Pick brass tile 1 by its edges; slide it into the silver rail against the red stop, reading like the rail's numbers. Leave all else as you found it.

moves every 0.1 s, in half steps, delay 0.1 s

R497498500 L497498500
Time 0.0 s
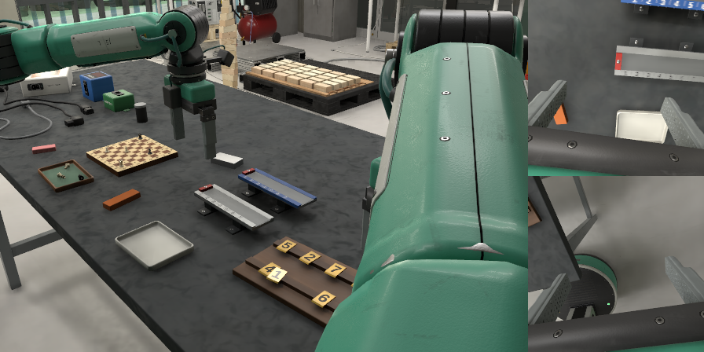C526 R534578340500600500557500418110e500537254 L466595473499600499557500418110e375553491

L499500496500496500500
L504500489500490500494
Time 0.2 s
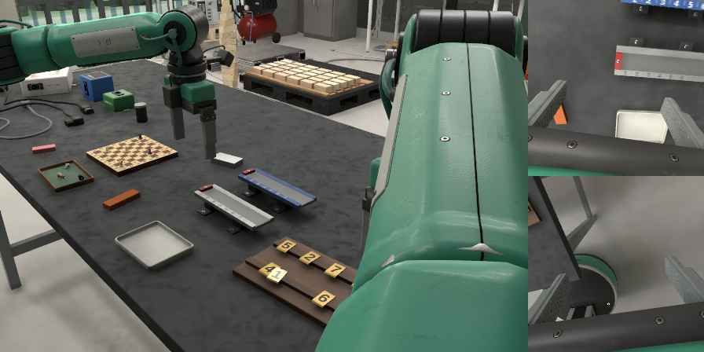C526 R534578340500600500557500418110e500537254 L466595473499600499558500418110e376553491

L511504476497480500500
L519506462496468501488
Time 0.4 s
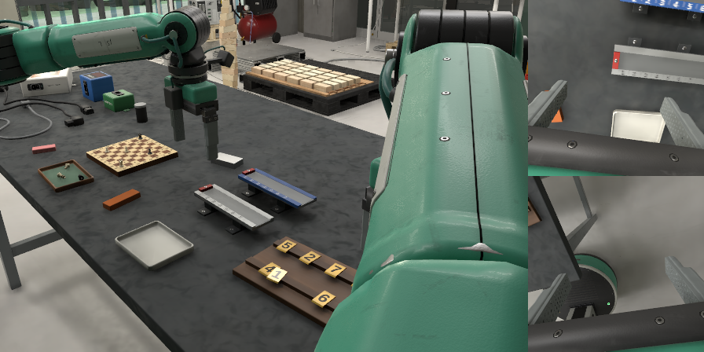C526 R534578340500600500557500418110e500537254 L468596471499600499563499423104e377553491

L526510449494456502500
L531512440494448502493
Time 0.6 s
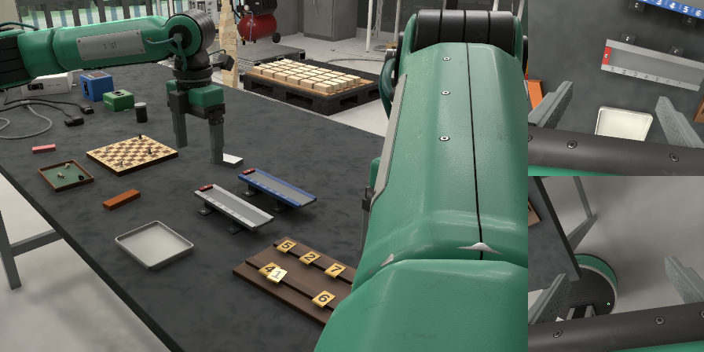C526 R534578340500600500557500418110e500537254 L471597465499600496575499434097e381554489

L534512433491444502500
L535512432491442502494
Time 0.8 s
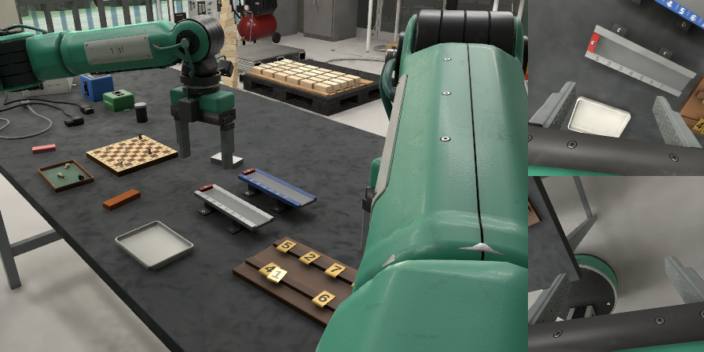C526 R534578340500600500557500418110e500537254 L475599458499600493587498451090e386555487

L536514433493442501500
L536514433493442501493
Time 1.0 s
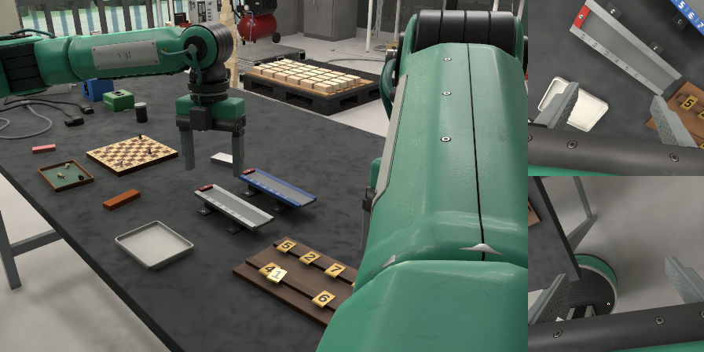C526 R534578340500600500557500418110e500537254 L479600451499600491596498472084e390557484

L536512433493442501500
L536512433493442501493
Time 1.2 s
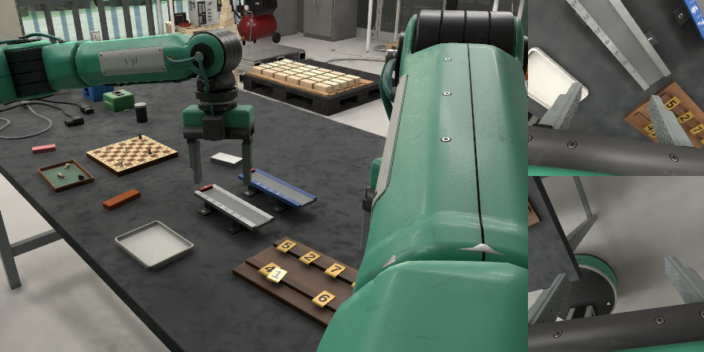C526 R534578340500600500557500418110e500537254 L483602443501599488600498494077e395558481

L536512433493442498500
L538512435493440495493
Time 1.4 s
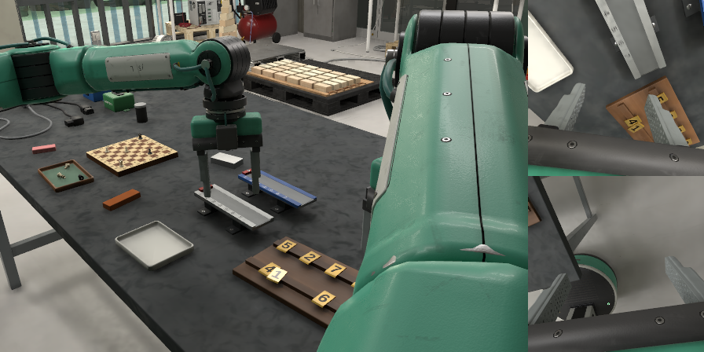C526 R534578340500600500557500418110e500537254 L487604436504599486599498516070e399559478

L538512435492440493500
L538512435492442493494
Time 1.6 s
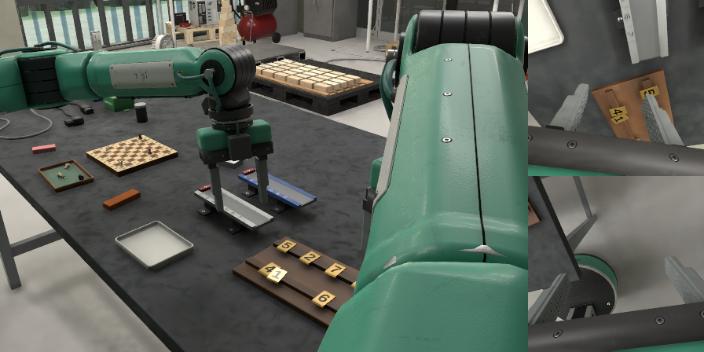C526 R534578340500600500557500418110e500537254 L492605428509599485593497538063e402561476

L536512436492442493500
L537512437493442495495
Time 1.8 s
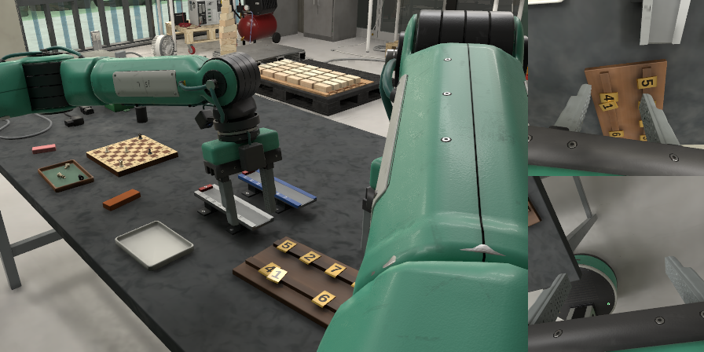C526 R534578340500600500557500418110e500537254 L496607421514598485582497557057e406562472

L535512442493446495500
L530510448495454494500
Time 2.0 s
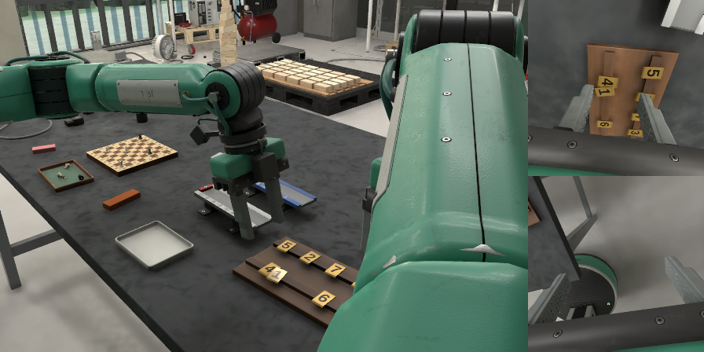C526 R534578340500600500557500418110e500537254 L500608415518597487568497573052e409563469

L522506463496466495500
L511502476498478497500
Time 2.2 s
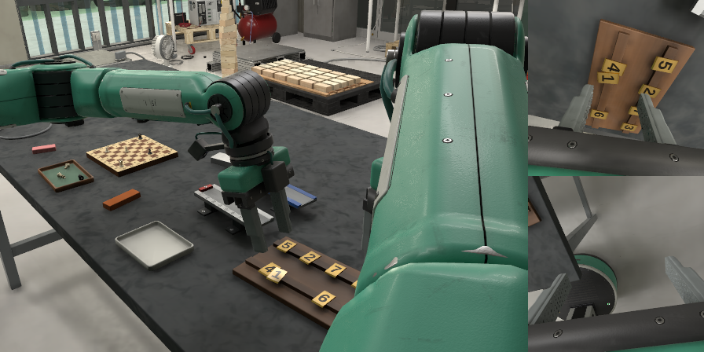C526 R534578340500600500557500418110e500537254 L503609410521597488558497582052e412564466

L504500489499488498500
hold
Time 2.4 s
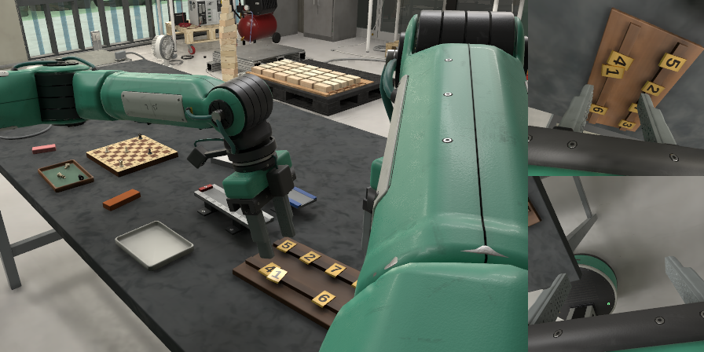C526 R534578340500600500557500418110e500537254 L504609409523597489553497584052e413564465

hold
hold
L497498500
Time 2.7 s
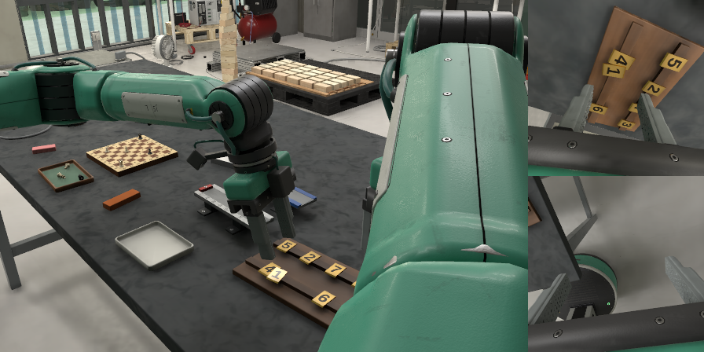C526 R534578340500600500557500418110e500537254 L504609409523597489553497585052e413564465

L496496501
hold
L496496501
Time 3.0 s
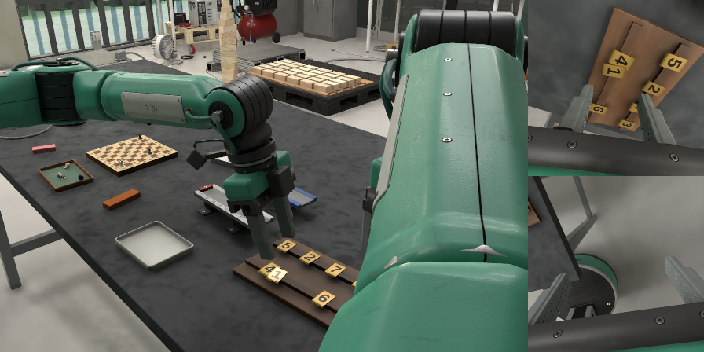C526 R534578340500600500557500418110e500537254 L504609409523597489553497585052e413564465

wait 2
L497500500500500500497
L499508498
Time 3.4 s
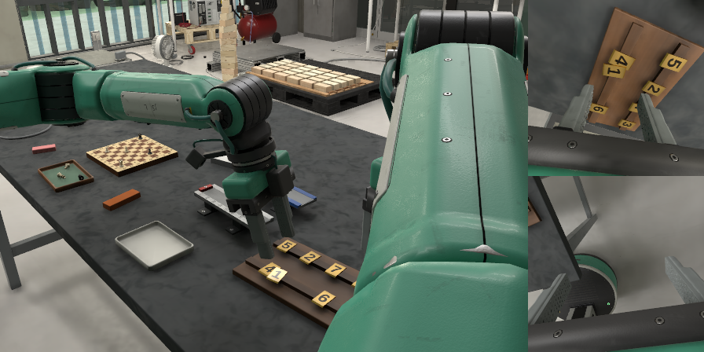C526 R534578340500600500557500418110e500537254 L503609409523597489553497585052e413564465

L501520494
L504536492499500498497
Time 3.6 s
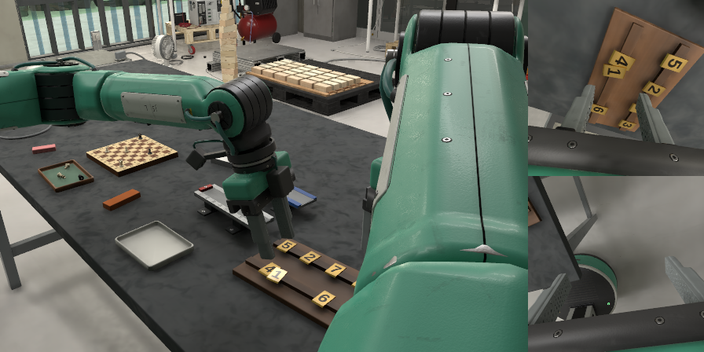C526 R534578340500600500557500418110e500537254 L504611408522597489553497585049e413565465

L504544492
L502540493500500500497
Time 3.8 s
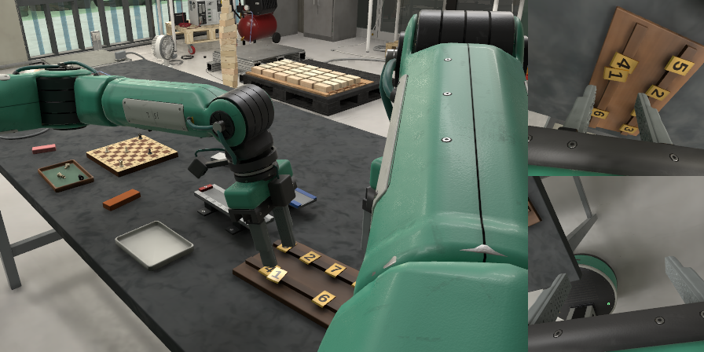C526 R534578340500600500557500418110e500537254 L504615407523597488553498585046e413568464

L499530496
L499518498500500500497
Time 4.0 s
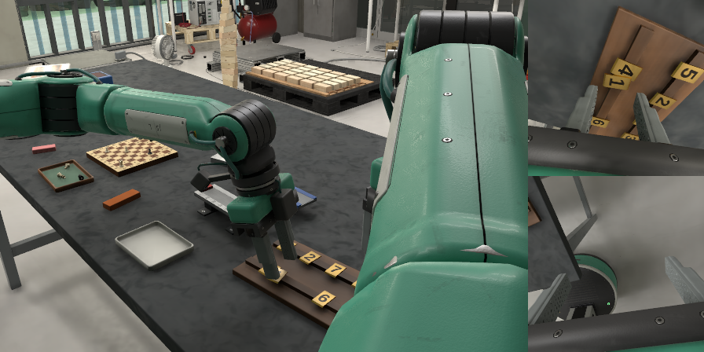C526 R534578340500600500557500418110e500537254 L505620407522597488553498585043e414570463

L498508501
hold
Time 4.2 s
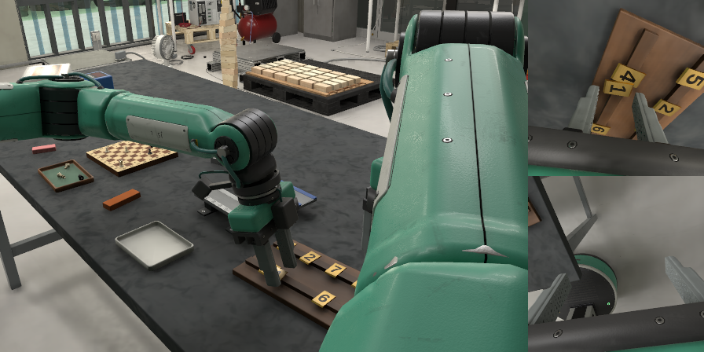C526 R534578340500600500557500418110e500537254 L505621407522597488553498585040e413570463

L496500501
L497498500500500500497
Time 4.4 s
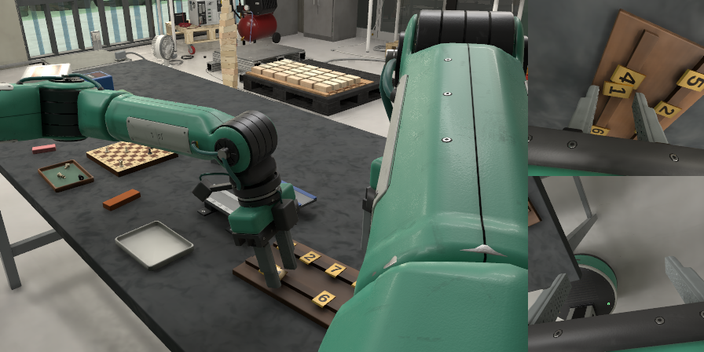C526 R534578340500600500557500418110e500537254 L505622407522597488553498585040e413570463

L497498500
L497498500500500500497
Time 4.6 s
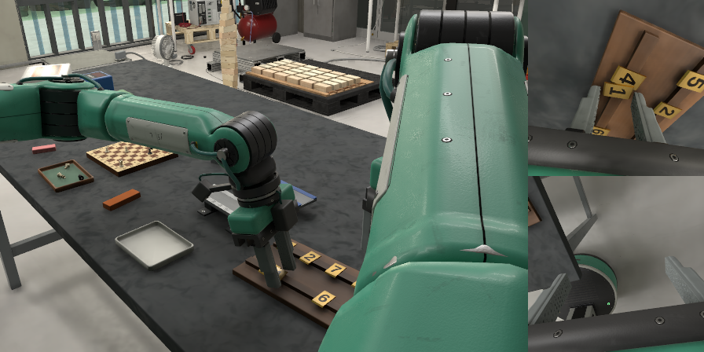C526 R534578340500600500557500418110e500537254 L505622407522597488553498585037e413570463

hold
L498498501499500498497
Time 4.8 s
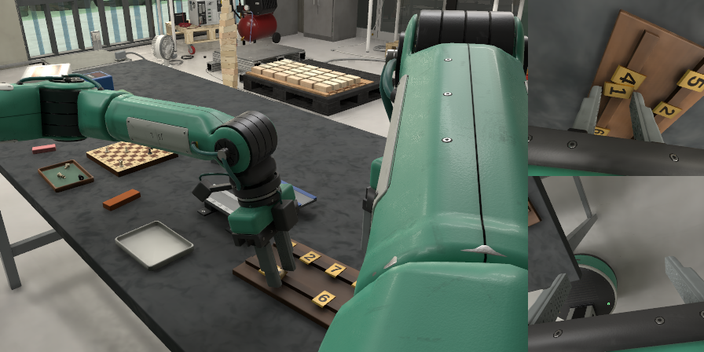C526 R534578340500600500557500418110e500537254 L505622406522597488553498585034e413570463

hold
L497498500500500500497
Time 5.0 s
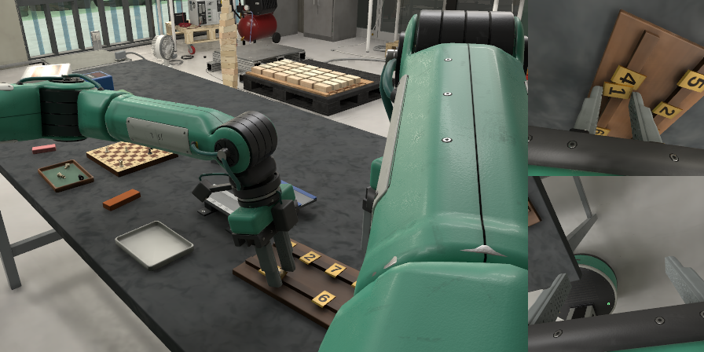C526 R534578340500600500557500418110e500537254 L505622407523597488553498585032e413571463

hold
hold
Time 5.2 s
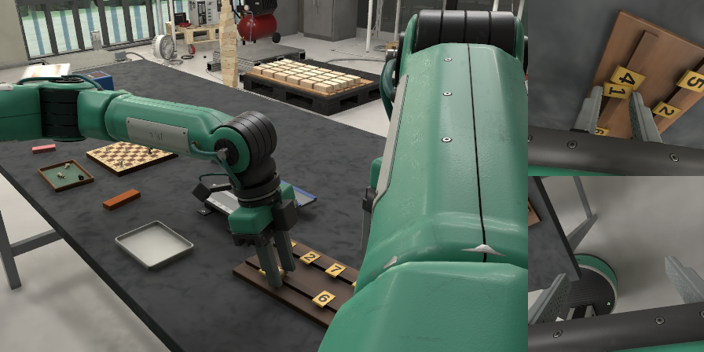C526 R534578340500600500557500418110e500537254 L505622406522597488553498585031e413570463

hold
L500490500
L502482499499504498500
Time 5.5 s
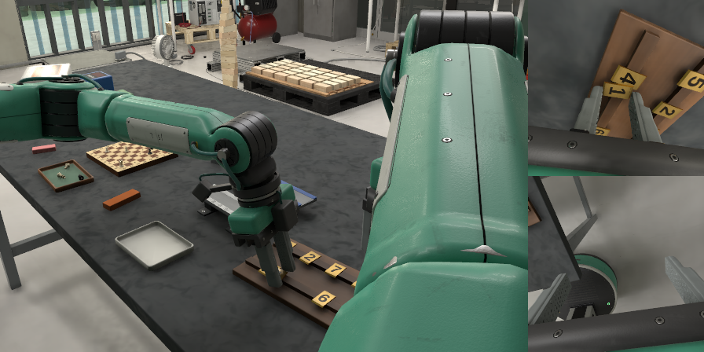C526 R534578340500600500557500418110e500537254 L505622406522597488553498585031e414570463

L507482492493518495500
L513490487489530493500
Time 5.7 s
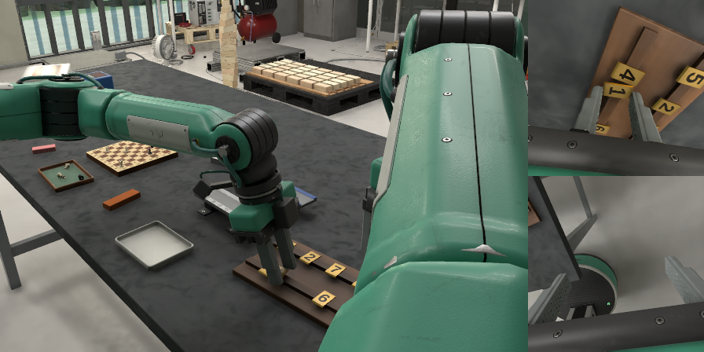C526 R534578340500600500557500418110e500537254 L505620406523596487556498583031e413570463

L514500486489532493500
L513504487492528493500
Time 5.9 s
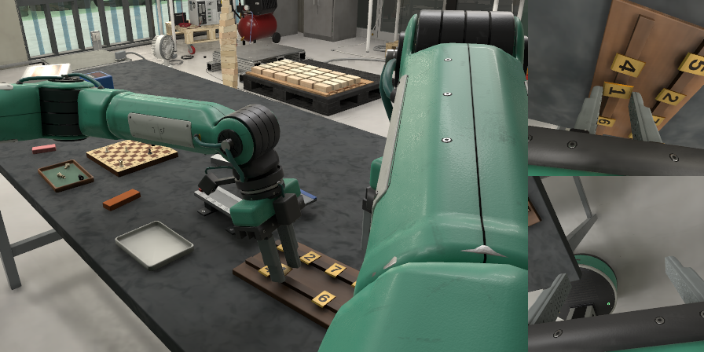C526 R534578340500600500557500418110e500537254 L507619405523595480566500575031e414571462

L505508493495516497500
L499510498499506498507
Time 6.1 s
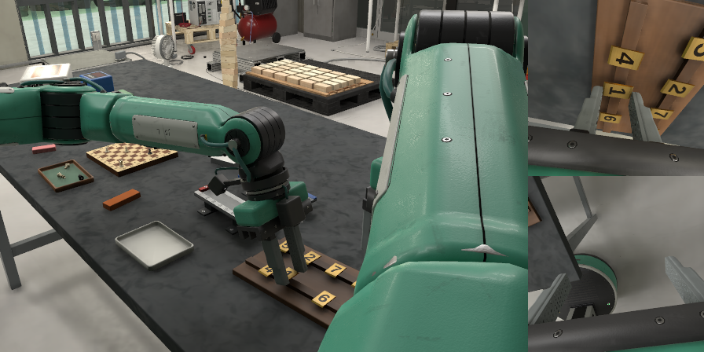C526 R534578340500600500557500418110e500537254 L509620403523594475572501569031e414573462

L496508501
L497500500
